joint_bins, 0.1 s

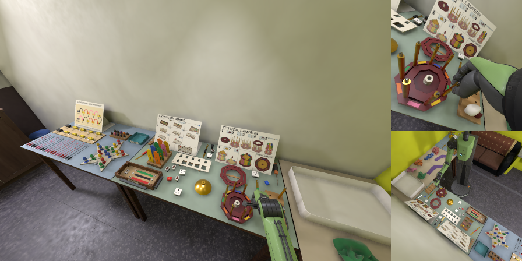R joints 2 13 104 -70 23, 496 -258 905, 1 0 -100, 95 -32 1, 0, tips 15 39 123, 25 56 125, 6 49 124, -10 43 56. Torso joints 837. Base. Camera 135 10 1610, 81 8 -57, 10 -99 0

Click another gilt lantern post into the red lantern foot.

128 128 127 128 127 0 128 130 127 128 127 128 128 127 128 128 128 128 128 128 128 128
